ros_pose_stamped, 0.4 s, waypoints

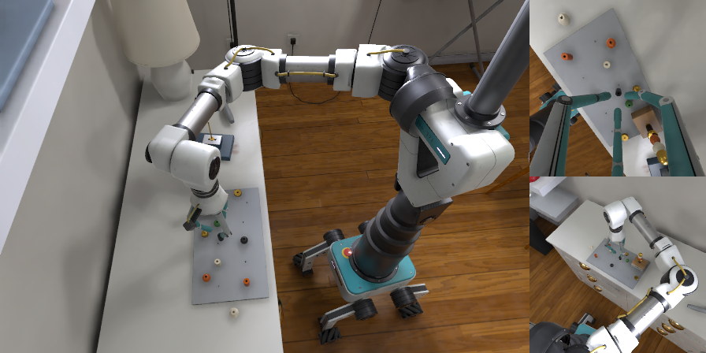R 563 -62 886, 0 0 -100, 37 -93 0, 30, tips 0 -22 199, 19 11 200, -19 11 200. Camera 533 337 1689, -14 -54 -83, -96 26 -1
pose: {position: {x: 0.5634, y: -0.0624, z: 0.8860}, orientation: {x: -0.982, y: -0.190, z: 0.002, w: 0.001}}
gripper: {position: 0.0302}
thumb: {thumb_x: 0.0000, thumb_y: -0.0215, thumb_z: 0.1994}
index: {index_x: 0.0187, index_y: 0.0106, index_z: 0.1998}
middle: {middle_x: -0.0187, middle_y: 0.0106, middle_z: 0.1998}

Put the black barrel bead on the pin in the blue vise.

pose: {position: {x: 0.5638, y: -0.0628, z: 0.8508}, orientation: {x: -0.982, y: -0.191, z: -0.002, w: 0.000}}
gripper: {position: 0.0213}
thumb: {thumb_x: 0.0000, thumb_y: -0.0193, thumb_z: 0.1994}
index: {index_x: 0.0163, index_y: 0.0094, index_z: 0.1996}
middle: {middle_x: -0.0162, middle_y: 0.0094, middle_z: 0.1996}
